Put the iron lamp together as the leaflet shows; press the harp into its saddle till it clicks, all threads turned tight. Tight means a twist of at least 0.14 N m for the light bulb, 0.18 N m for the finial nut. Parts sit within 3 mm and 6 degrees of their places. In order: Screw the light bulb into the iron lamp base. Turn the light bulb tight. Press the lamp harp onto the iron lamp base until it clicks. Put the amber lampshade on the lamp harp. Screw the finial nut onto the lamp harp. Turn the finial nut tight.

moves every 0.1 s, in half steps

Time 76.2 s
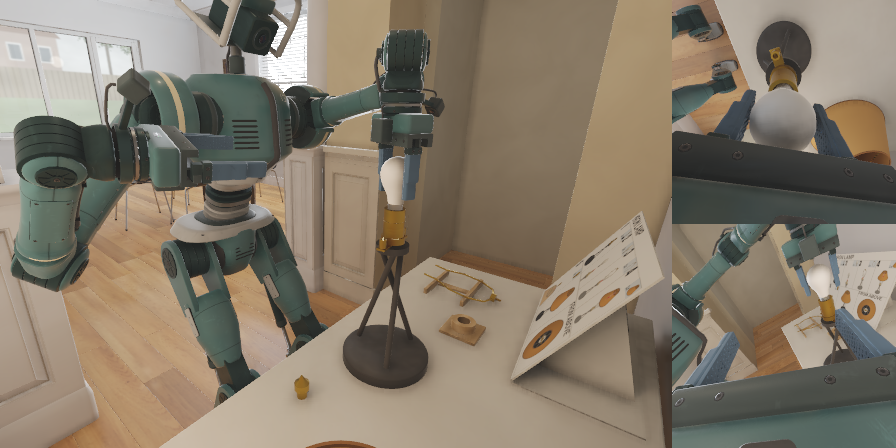C518 R468517376580507560557520421110e382562381 L526533393500600500533500406059e536489467

L502500499500608500500
L502500496500606500500
L502500496500606500500
L502500496500606500500
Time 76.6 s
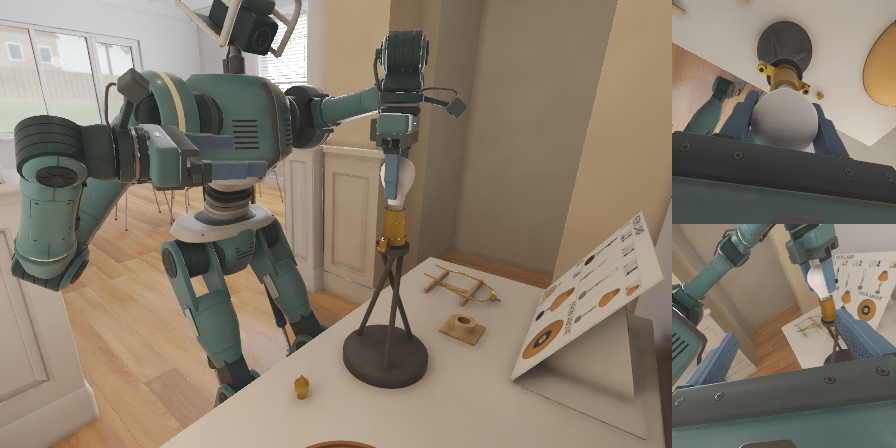C518 R468517376580507560557520421110e382562381 L526533394500600500455500411057e537490467

L501500494500608500500
L499500496501606502500
L499500496501608502500
L499502496498608501500
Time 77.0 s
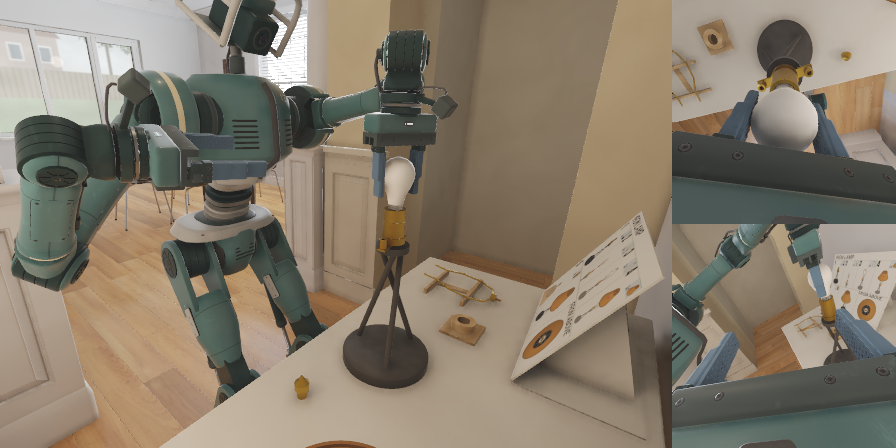C518 R468517376580507560557520421110e382562381 L526533394500600500405500469057e537491466

L498502494498606501500
L498502494500606503500
L497502495501606502500
L497502495501608502500
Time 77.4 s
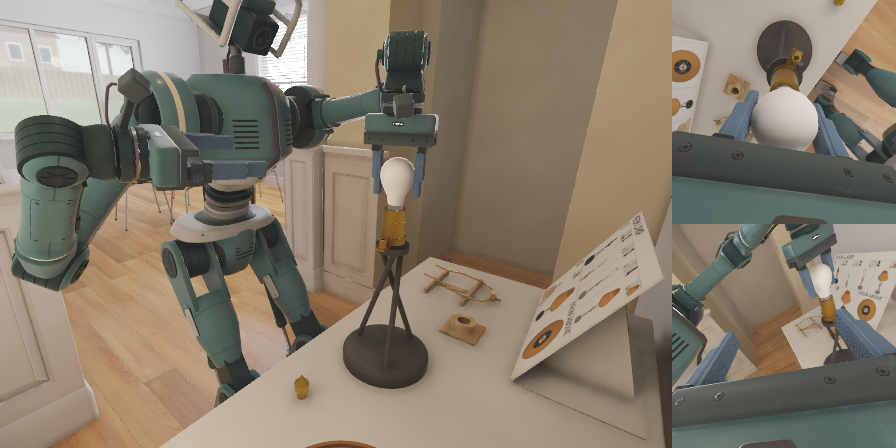C518 R468517376580507560557520421110e382562381 L527533394501600500411501546057e537492466

L497502495500610503500
L495502496500608503500
L495500496501606502500
L494500495501608502500
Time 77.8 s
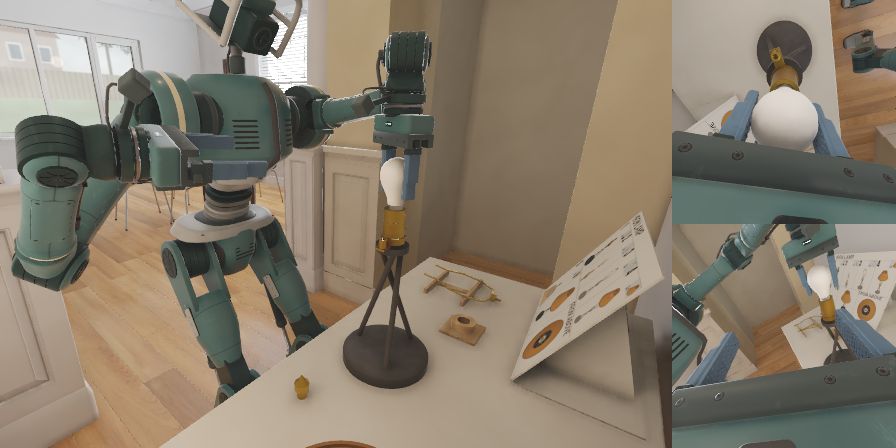C518 R469517376580507560557520421110e382562381 L527533394500600499471501596057e537493467

L492500496501608502500
L493500497501608502500
L493500497502608499500
L493500497502606499500
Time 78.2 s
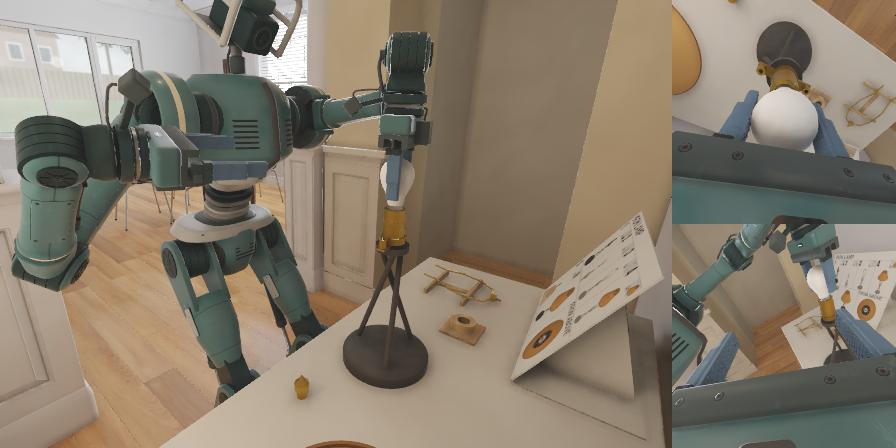C518 R469517376580507560557520421110e382562381 L527533393499600500539501592057e537494466

L493500497502608499500
L494500499502610499500
L494500499502602499500
L494500499502562499500
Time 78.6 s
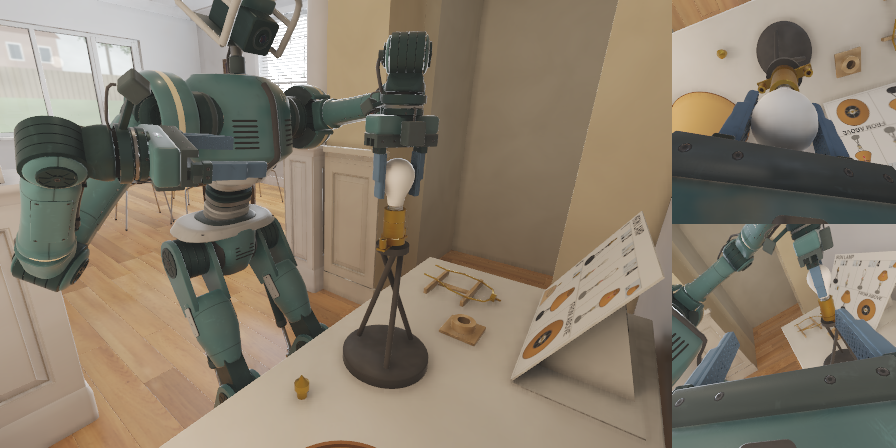C518 R468517375580507560557520421110e382562381 L527533393500600500596500529057e537494466

L496500501500522500500
L496500501500504500500
hold
L500500500
hold
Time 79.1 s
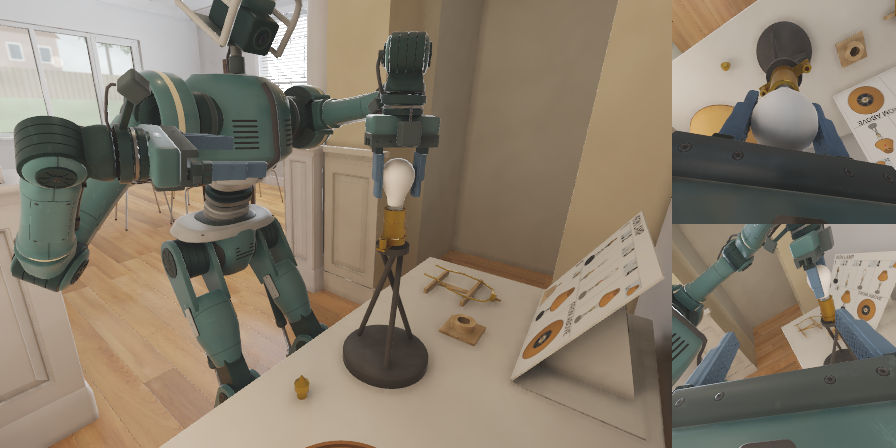C518 R468517375580507560557520421110e382562381 L527533393500600500598500519057e537495466

hold
hold
L497500500500456500512
L496500501500412500500
L497500500502394499500
